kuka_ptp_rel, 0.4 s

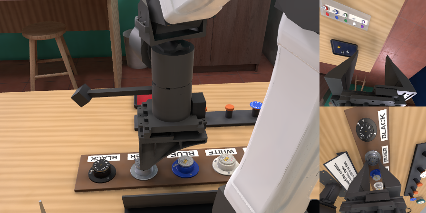R joints 16 -9 133 56 90 110, 271 -195 835, 1 0 -100, 100 -7 1, 28. L joints 0 22 79 77 90 2, 395 296 913, 3 0 -100, -4 100 0, 75. Camera -127 -162 1194, 83 -12 -54, -15 -99 -1

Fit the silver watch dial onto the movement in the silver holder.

R: PTP_REL {A1 -0.14, A2 -0.10, A3 0.55, A4 -0.71, A5 -0.20, A6 -0.14}
R: GRIP(25.9)
